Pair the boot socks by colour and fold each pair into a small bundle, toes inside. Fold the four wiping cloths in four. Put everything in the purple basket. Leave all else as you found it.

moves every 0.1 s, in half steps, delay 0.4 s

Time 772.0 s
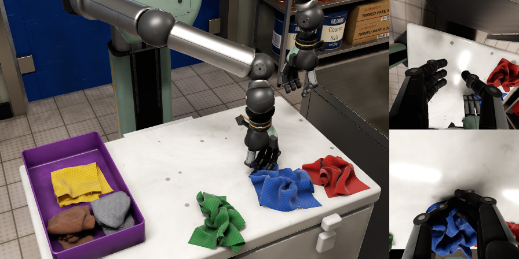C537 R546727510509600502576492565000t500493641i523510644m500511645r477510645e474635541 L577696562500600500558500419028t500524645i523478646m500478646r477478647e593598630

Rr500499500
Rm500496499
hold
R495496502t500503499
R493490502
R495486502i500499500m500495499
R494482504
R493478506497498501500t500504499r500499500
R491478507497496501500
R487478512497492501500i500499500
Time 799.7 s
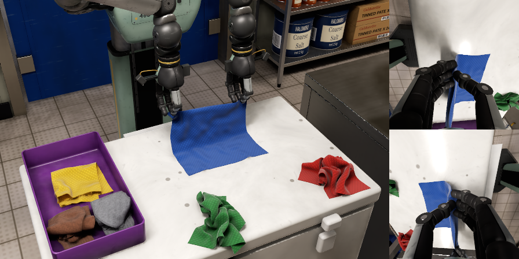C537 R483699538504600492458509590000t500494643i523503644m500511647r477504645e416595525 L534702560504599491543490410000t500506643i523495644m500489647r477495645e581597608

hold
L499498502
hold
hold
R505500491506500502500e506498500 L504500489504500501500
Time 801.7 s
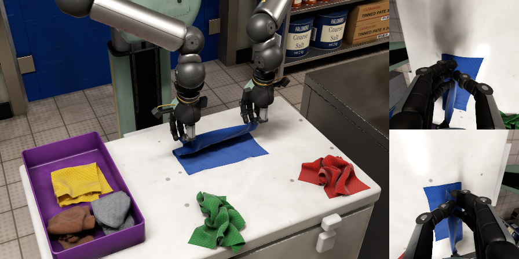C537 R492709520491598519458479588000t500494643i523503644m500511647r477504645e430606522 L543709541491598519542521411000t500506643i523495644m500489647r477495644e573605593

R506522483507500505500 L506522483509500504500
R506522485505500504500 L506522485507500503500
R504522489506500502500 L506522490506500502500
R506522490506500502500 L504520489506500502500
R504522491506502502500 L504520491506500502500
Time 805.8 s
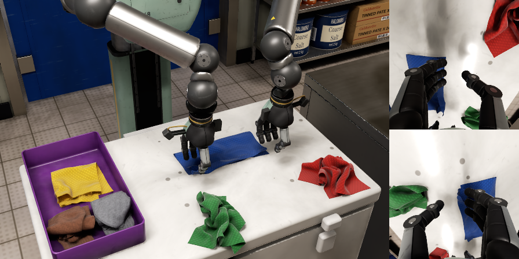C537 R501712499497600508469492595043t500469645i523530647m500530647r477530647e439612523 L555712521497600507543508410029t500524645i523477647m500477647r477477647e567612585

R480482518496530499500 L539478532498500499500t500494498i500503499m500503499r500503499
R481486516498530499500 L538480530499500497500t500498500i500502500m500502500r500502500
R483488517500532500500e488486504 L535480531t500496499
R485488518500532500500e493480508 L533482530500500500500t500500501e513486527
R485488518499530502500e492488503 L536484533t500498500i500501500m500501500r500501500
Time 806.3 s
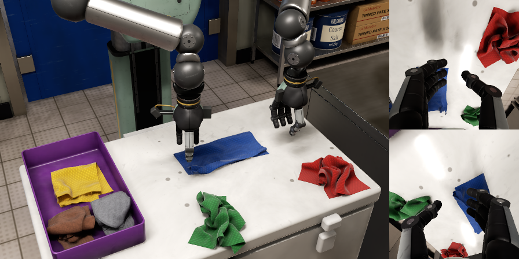C537 R495704503499600501497499600049t500466645i523533647m500533647r477533647e427608521 L566704529499600501543502410028t500523645i523478647m500478647r477478647e578605598

R484490520499530502500e489496500 L536484533t500501501
R485492518500532500500 L537488531t500501500
R486494518500532500500 L537488531
R488496519500528500500e494498500 L533492530
R491498513500518500500e499494502 L521494519
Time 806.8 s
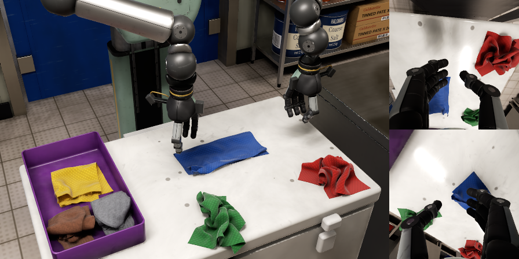C537 R490701507500600500526500597049t500466645i523533647m500533647r477533647e422604521 L576699537499600500543500410022t500520645i523480647m500480647r477480647e583602607

L506496507
hold
hold
hold
R499498502
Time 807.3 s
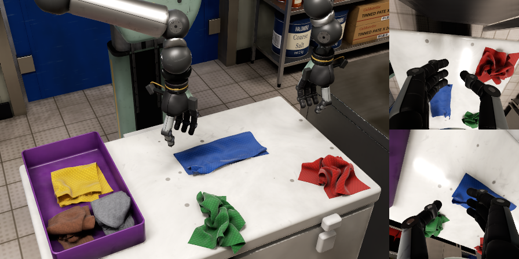C537 R488699511500600500550500587049t500466645i523533647m500533647r477533647e418603521 L585697544499600500543500410023t500521645i523480647m500481647r477481646e588600615

hold
hold
hold
R504512495509504493500t500497500i500503500m500503500r500503500 L501496503
R511524489518508488500t500495500i500505500m500505500r500505500 L506496507
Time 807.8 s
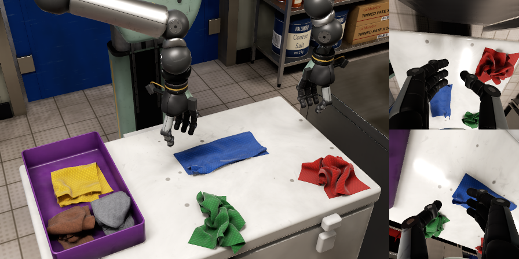C537 R488699511500600500550500587049t500466645i523533647m500533647r477533647e418603521 L586697544499600500543501410023t500521645i523480647m500481647r477481646e588600615

R514528486523510485500 L510496506
R513526488524512483500 L512496507
R513526490522512483500 L513494509
R511526494522510483500 L513494511
R512526496522510483500 L513494509
R511526498521510485500 L513494509
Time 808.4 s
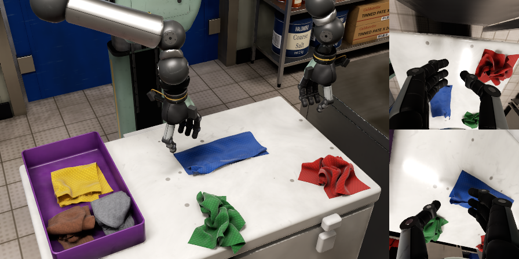C537 R491704509509599513554484583057t500462645i523537647m500537647r477537647e415611518 L588697545499600500543501410023t500521645i523480647m500481647r477481646e588600616

R509526499515508489500 L515492510
R510526502508504495500 L517492511
R509526504503502497500 L519490512
R510528506 L523488513
R509524505 L521490512
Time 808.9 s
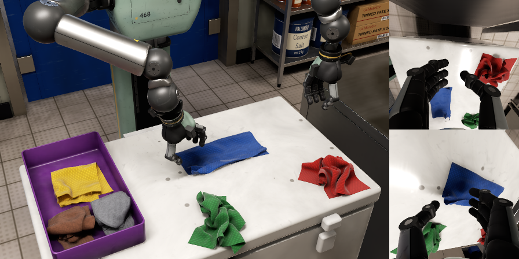C537 R494711507524593530558462573058t500461645i523538647m500537647r477538647e411621516 L591696547499600500543501410023t500521645i523480647m500481647r477481646e589600618

R510520506 L519490512
R513514505 L515494510
R516506504 L513496509
R518502503 L513498509
R520502503 L512498509
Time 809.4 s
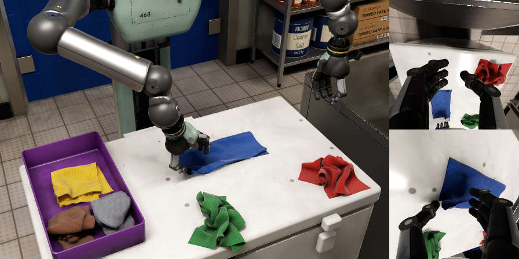C537 R497719508527591533558458570058t500461645i523538647m500537647r477538647e413627515 L598694549499600500543500410023t500521645i523480647m500481647r477481646e590600621

R520502503 L510498508
R522500504 L510498508
R523500507 L510498508
R522500511 L508498507
R523498513e526496504 L508498507
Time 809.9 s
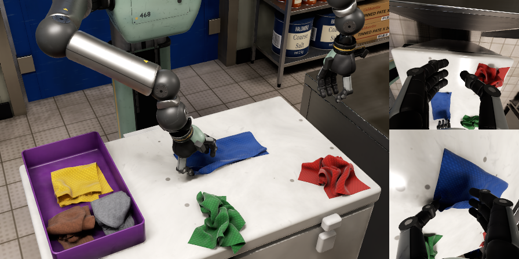C537 R502721508527591533558458570058t500461645i523538647m500537647r477538647e417629515 L601693551499600500543500410023t500521645i523480647m500481647r477481646e591600622

R522496515 L510498508
R526496516 L510496506
R526500516 L509496505
R528500517 L507498505
R528498517 L506498507
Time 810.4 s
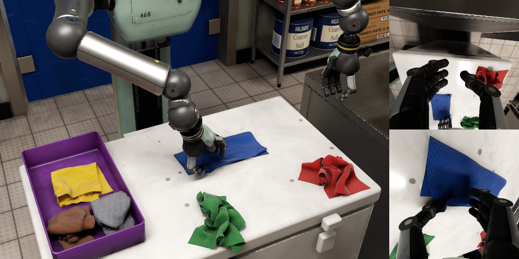C537 R509721511527591533558458570058t500461645i523538647m500537647r477538647e424628516 L605693553499600500543500410023t500521645i523480647m500481647r477481646e592600624

R528496517 L504498506
R526498516
R526498516 L499498502
R526498516
R524498516
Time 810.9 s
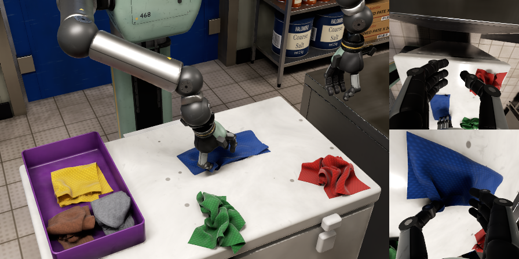C537 R517721514527591533558458570058t500461645i523538647m500537647r477538647e430629517 L607693554499600500543500410023t500521645i523480647m500481647r477481646e592601625

R526498516
R526498516
R526500516
R526500516
R523498518
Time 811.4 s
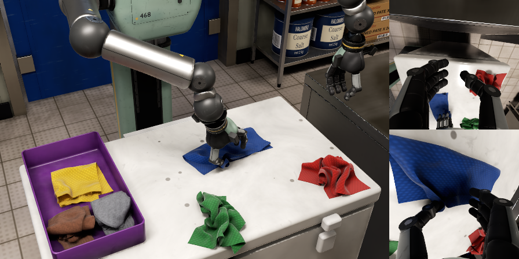C537 R525721519527591533558458570058t500461645i523538647m500537647r477538647e437631519 L608693554499600500543500410023t500521645i523480647m500481647r477481646e592601625

R524498516
R526498516
R526498516
R524498516
R526498516
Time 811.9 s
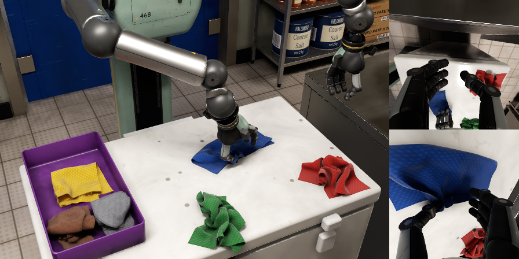C537 R532721523527591533558458570058t500461645i523538647m500537647r477538647e443631521 L608693554499600500543500410023t500521645i523480647m500481647r477481646e592601625

R526498516
R525498518
R526498516
R528498517
R526498516
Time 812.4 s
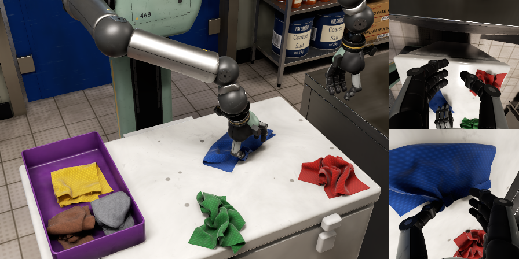C537 R541721527527591533558458570058t500461645i523538647m500537647r477538647e451633524 L608693554499600500543500410023t500521645i523480647m500481647r477481646e592601625

R526498516
R524498516
R522498515
R522498511
R524498505
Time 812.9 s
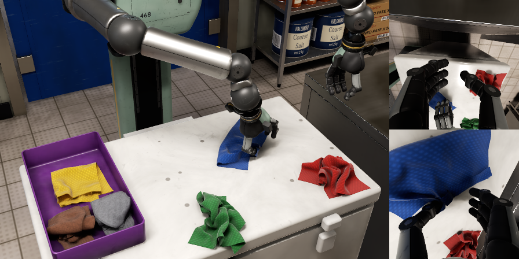C537 R548721531527591533558458570058t500461645i523538647m500537647r477538647e457633528 L608693554499600500543500410023t500521645i523480647m500481647r477481646e592601625

R528496500
R526496495
R520494493
R510484491
R504474489
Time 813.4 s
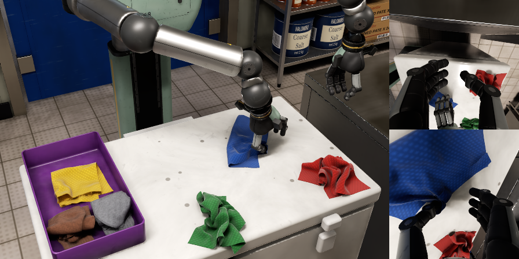C537 R555721534527591533558458570058t500461645i523538647m500537647r477538647e465634533 L608693554500600500543500410023t500521645i523480647m500481647r477481646e592601625

R498462489
R495456492
R496468494
hold
hold
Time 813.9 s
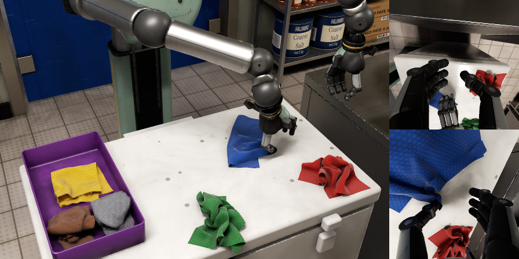C537 R561718531527591533558458570059t500461645i523538647m500537647r477538647e472633539 L608693554499600500543500410023t500521645i523480647m500481647r477481646e592601625

hold
hold
hold
R493498502
R492498503 L495498502
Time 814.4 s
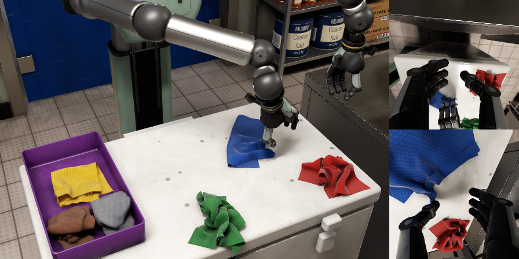C537 R561712530527591533558458570059t500461645i523538647m500537647r477538647e472630539 L608693554499600500543500410023t500521645i523480647m500481647r477481646e592601625

hold
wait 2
R491500490
R483502478
R480504475e497500497
R478504474
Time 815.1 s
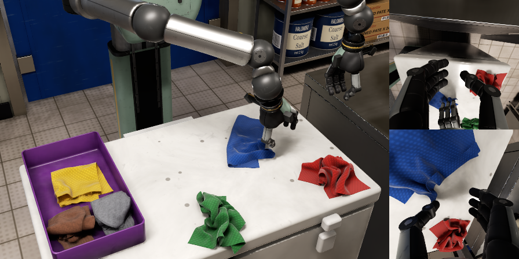C537 R560712530527591533558458570059t500461645i523538647m500537647r477538647e471630538 L608693555500600500543500410023t500521645i523480647m500481647r477481646e592601625

R478500474
R477500476
R476502478
R476502478
R474500479
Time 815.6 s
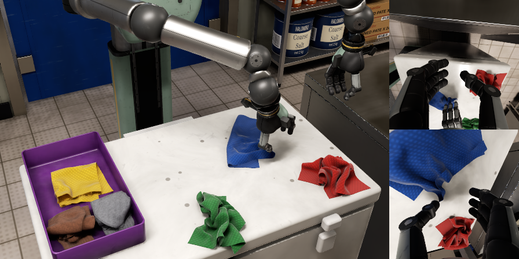C537 R557713524527591533558458570059t500461645i523538647m500537647r477538647e470630537 L608693554499600500543500410023t500521645i523480647m500481647r477481646e592600625

R472498483
R471494487 L497496501
R469490490
R471484493
R472482496
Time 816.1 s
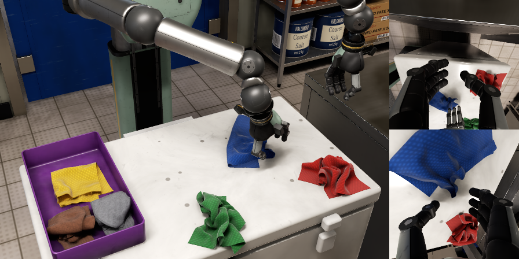C537 R552714518527591533558457570059t500461645i523538647m500537647r477538647e466630534 L608693555499600500543500410023t500521645i523480647m500481647r477481646e592600625

R480486497
R491494501
hold
hold
hold
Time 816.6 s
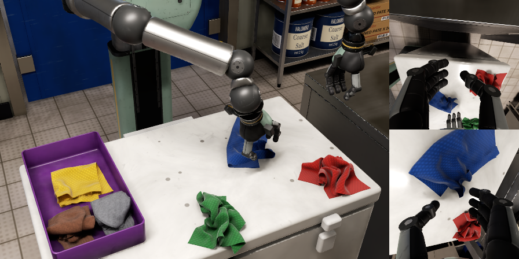C537 R545711514527591533558458570059t500461645i523538647m500537647r477538647e459627529 L608693554499600500543500410023t500521645i523480647m500481647r477481646e592600625

hold
R489494502494486500500t500504500i500497500m500497500r500496500 L479500505500494500500t500499500
R480488501488474498500t500507500i500493500m500493500r500493500 L462502509499488497500t500496499i500502500m500502500r500502500
R478486502486468497500t500510500i500490500m500490500r500490500 L455502511499488497500t500499500i500501500m500501500r500501500e500496506
R478488500486468497500t500512500i500488500m500488500r500488500 L455502511499488497500t500496498i500503499m500503499r500502499
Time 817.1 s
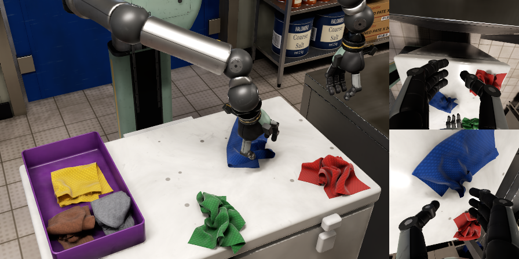C537 R544711514527591533558458570059t500461645i523538647m500537647r477538647e459626529 L608693555499600500543500410023t500521645i523480647m500481647r477481646e592600625

R480490501488468498500t500513500i500488500m500488500r500488500 L455502511501488498500t500500501i500501500m500501500r500501500
R480490501488470498500t500503499i500499500m500499500r500499499 L457504511500486500500
R481492504486468497500t500506498i500498499m500497499r500497499 L458506509498486499500r500500501
R481492504486468497500t500503500i500498500m500498500r500498500 L458506509499488497500t500501500m500499500
R481492504488470498500t500505500i500495500m500495500r500496500 L455504511499488497500
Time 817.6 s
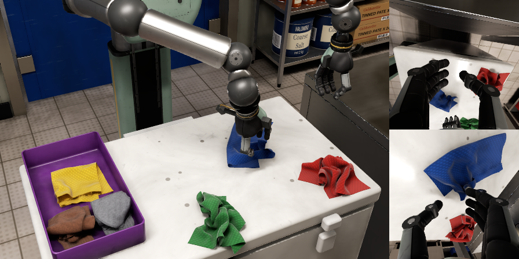C537 R541709514522593529540464584042t500469645i523529647m500529647r477529647e458621529 L600694556501600499551499414020t500519644i523482646m500482646r477482646e593600628

R482492502488470498500r500496500 L455506511498488499500
R482494502486468497500t500501500i500499500m500499500r500499500 L458506509500488500500
R484494502486468497500t500504499i500498500m500498500r500498500 L458506509501488498500
R482496502488468498500t500501500i500499500m500499500r500499500 L458508509499488497500
R484496502488468498500t500502500 L458508509498488499500
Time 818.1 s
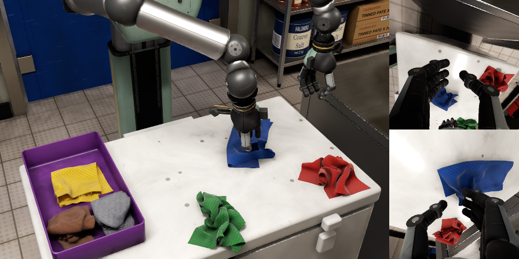C537 R536707514516596523512475596027t500478645i523522646m500522646r477522647e456615530 L589696559503600499561498421020t500519645i523482646m500482646r477482647e594601629

R485496505486470497500t500505498i500497499m500497499r500497499 L458508509498486499500
R486496503486470497500t500500501i500499500m500499500r500499500e500476511 L458506509498486499500e493496484
R486498503488468498500t500503499i500498500m500498500r500498500 L456506509501488498500
R486498503488468498500t500498501i500500501m500500501r500500501 L458508509501488498500
R487498506490468498500e497494501 L455510511498488499500
